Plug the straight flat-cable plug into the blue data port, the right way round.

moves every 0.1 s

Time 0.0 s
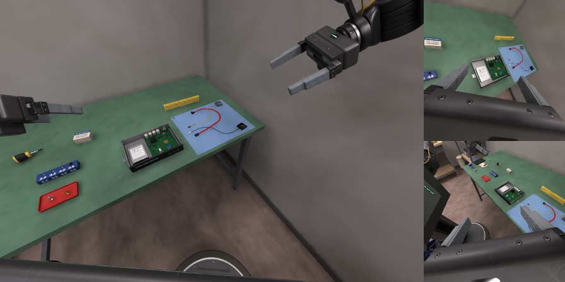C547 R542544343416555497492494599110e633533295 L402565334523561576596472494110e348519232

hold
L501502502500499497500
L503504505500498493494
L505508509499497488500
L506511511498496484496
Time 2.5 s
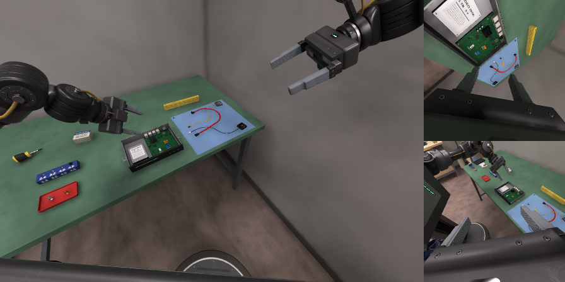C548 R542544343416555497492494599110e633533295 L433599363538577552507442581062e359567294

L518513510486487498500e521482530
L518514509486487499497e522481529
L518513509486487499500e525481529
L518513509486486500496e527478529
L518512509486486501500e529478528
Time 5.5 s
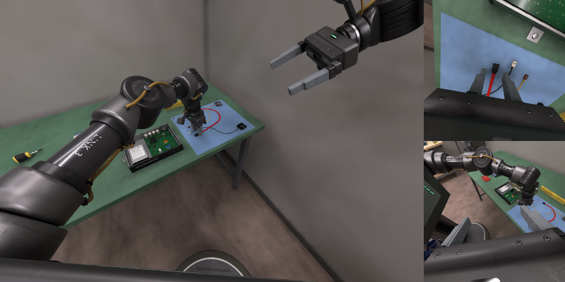C548 R542544343416555497492494599110e633533295 L483640394506600505434500575036e456556332

hold
hold
hold
hold
L500504501500500500497
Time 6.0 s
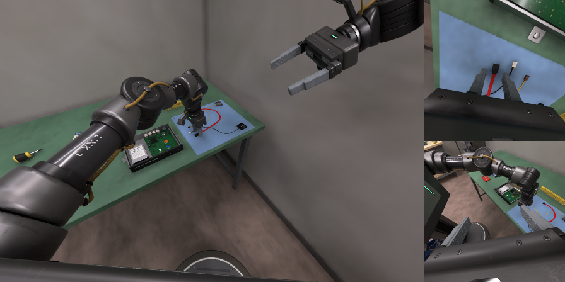C547 R542544343416555497492494599110e633533295 L483640394506600506434500575036e456556332

L500508501500500500496
L500509500500500500497
L500505500
L500502500500500500497
hold
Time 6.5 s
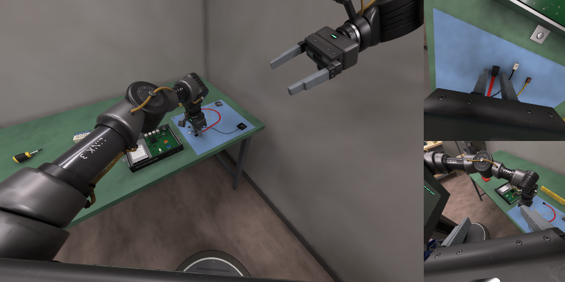C547 R542544343416555497492494599110e633533295 L483643394506600506434500575027e458559332

L500501500500500500497
hold
L500501500500500500497
hold
L500501500500500500497
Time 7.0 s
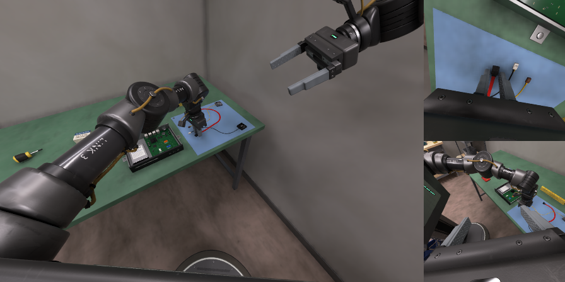C547 R542544343416555497492494599110e633533295 L483643394506600506434500575018e459559332

hold
L500501500500500500497
hold
L500501500500500500497
hold
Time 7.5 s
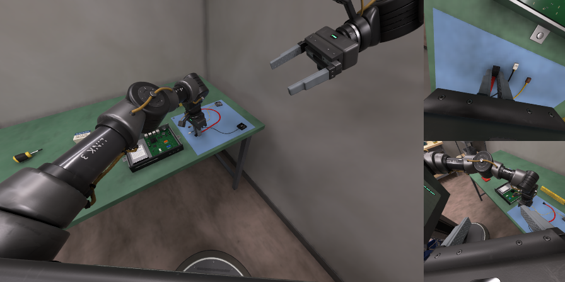C547 R542544343416555497492494599110e633533295 L483643394506600506434500575013e459559332

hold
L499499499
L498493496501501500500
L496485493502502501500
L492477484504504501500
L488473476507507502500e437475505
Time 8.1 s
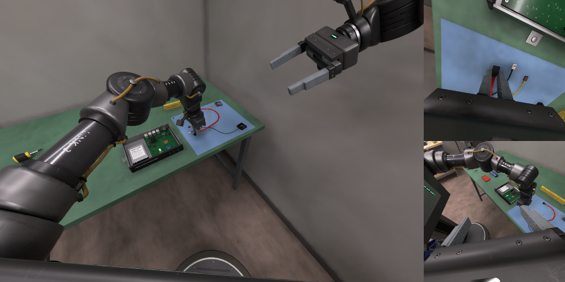C548 R542544343416555497492494599110e633533295 L481638390505600508436497577014e447552334

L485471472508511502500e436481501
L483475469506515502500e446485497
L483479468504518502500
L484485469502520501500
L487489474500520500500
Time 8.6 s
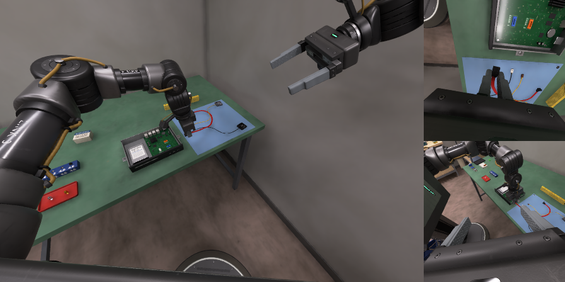C547 R542544343416555497492494599110e633533295 L474626376506598518459486590014e419543333

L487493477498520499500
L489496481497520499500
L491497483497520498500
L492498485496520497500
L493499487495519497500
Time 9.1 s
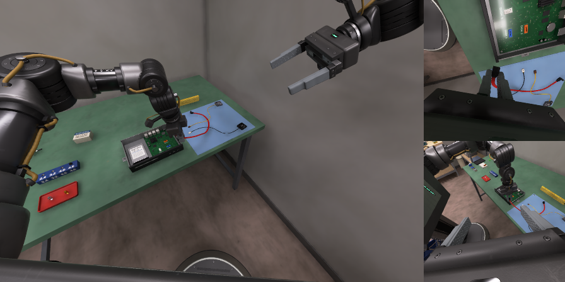C547 R542544343416555497492494599110e633533295 L468623366514598511493490599014e407541329

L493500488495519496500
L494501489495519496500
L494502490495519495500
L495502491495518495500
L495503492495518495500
